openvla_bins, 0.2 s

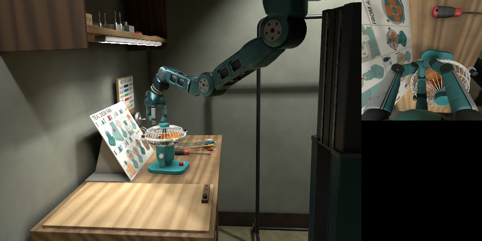R -112 22 1600, 1 98 22, 80 13 -59, 1, tips 0 -6 152, 10 6 154, -7 4 152. Base. Camera 495, -3 -98 -19

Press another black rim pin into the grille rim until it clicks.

128 129 128 128 128 128 1 128 128 128 128 128 128 128 128 128 128 128 128
